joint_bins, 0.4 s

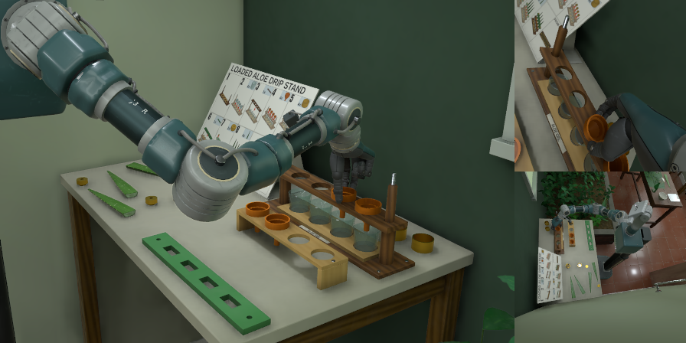R joints 40 44 -35 86 63 -64 -16, 615 -222 115, 2 -1 -100, 81 59 1, 46, tips 15 15 124, 24 76 125, 7 76 126, -10 42 56, -22 41 51. Torso joints 770. Base. Camera -91 -1174 595, 43 83 -35, 89 -46 1

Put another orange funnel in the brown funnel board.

128 128 128 127 128 128 127 131 128 117 129 129 135 129 128 135 129 128 127 128 128 128 128 128 128 128 128
